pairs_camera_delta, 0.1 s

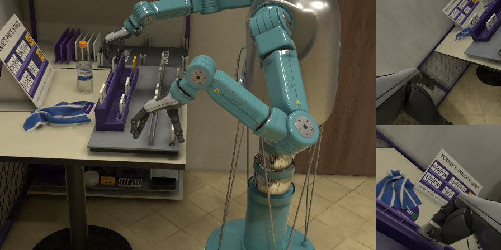R -286 -250 1942, -11 88 45, -98 -17 10, 3, tips 14 37 125, 24 54 126, 6 57 125. L -76 27 1319, -4 89 45, 97 14 -18, 96, tips 15 12 123, 21 -106 124, 4 -106 125. Base. Camera 1599, 4 -89 -45

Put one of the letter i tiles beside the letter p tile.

R: position x=-1 y=+8 z=+5 grip=-3 thumb thumb_x=+2 thumb_y=+14 thumb_z=-4 index index_x=-1 index_y=-8 index_z=-3 middle middle_x=+0 middle_y=-5 middle_z=-2 | L: position x=+0 y=+0 z=+0
